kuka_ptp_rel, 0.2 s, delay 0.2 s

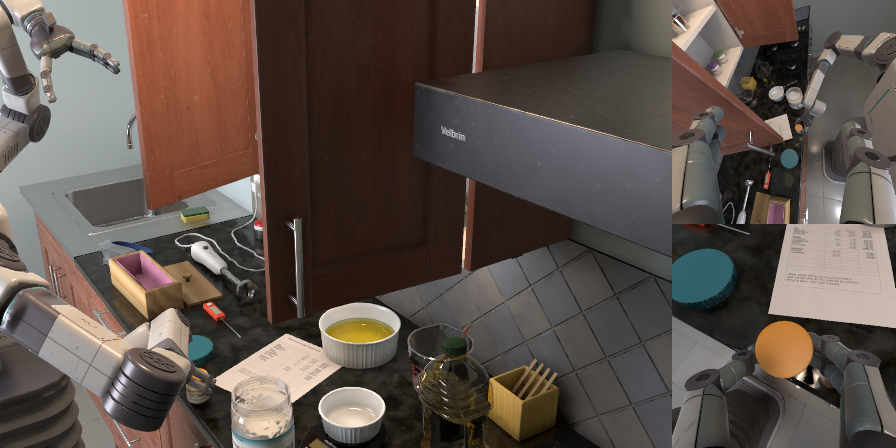R joints 54 60 -88 125 -155 49 -35, 407 -126 51, 56 32 -77, 49 -87 0, 43, tips 0 -31 145, 12 28 147, -12 30 147. L joints 104 46 -29 122 123 -91 94, 305 91 722, 27 -73 -63, -95 -9 -31, 126, tips 0 75 145, 12 -74 147, -12 -74 147. Torso joints 420. Camera -96 -1521 1040, 50 78 -38, 84 -54 -1

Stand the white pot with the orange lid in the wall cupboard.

R: PTP_REL {A1 3.64, A2 1.07, A3 2.91, A4 -0.34, A5 6.89, A6 2.42, A7 -2.15}
R: GRIP(28.0)
L: PTP_REL {A1 -0.06, A2 0.00, A3 -0.02, A4 0.02, A5 -0.04, A6 0.03, A7 -0.03}
